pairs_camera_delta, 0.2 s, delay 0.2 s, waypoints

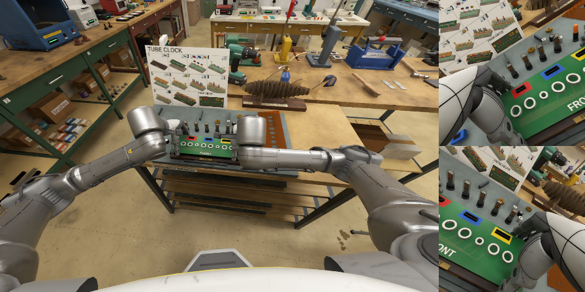R 56 6 636, -12 63 76, 12 -75 65, 95, tips 9 -5 134, 25 107 136, 6 105 136, -11 106 131. L -155 -13 652, 11 65 75, -12 76 -64, 95, tips 10 5 134, 25 -107 136, 6 -106 136, -11 -107 131. Base. Head -4 50. Camera 554, 0 -64 -77

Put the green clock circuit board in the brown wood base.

R: position x=+0 y=+7 z=+7 rotation rx=+0.9 ry=+0.1 rz=-0.1 grip=-14 thumb thumb_x=-3 thumb_y=+20 thumb_z=+2 index index_x=-1 index_y=-10 index_z=+2 middle middle_x=+0 middle_y=-5 middle_z=+0 ring ring_x=+0 ring_y=-4 ring_z=+1 | L: position x=+1 y=+6 z=+7 rotation rx=+0.7 ry=+0.2 rz=-0.4 grip=-15 thumb thumb_x=-3 thumb_y=-21 thumb_z=+2 index index_x=-1 index_y=+11 index_z=+2 middle middle_x=+0 middle_y=+6 middle_z=+1 ring ring_x=+0 ring_y=+4 ring_z=+1 | base forward=+0 left=+0 turn_left=+0.1 | head pan=+0.9 tilt=-0.2
